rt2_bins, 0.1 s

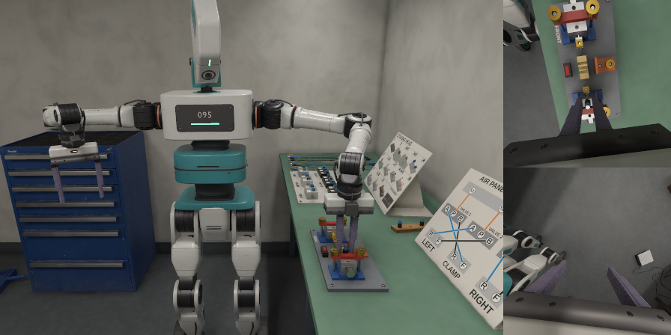R 345 -369 209, 0 0 -100, 44 -90 0, 100. L 445 438 81, -1 0 -100, 0 100 0, 23. Base. Camera 1342 191 602, -96 -2 -29, -2 100 -2

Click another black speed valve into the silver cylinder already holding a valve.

0 128 128 128 128 128 128 55 125 132 139 128 128 124 210 128 128 128
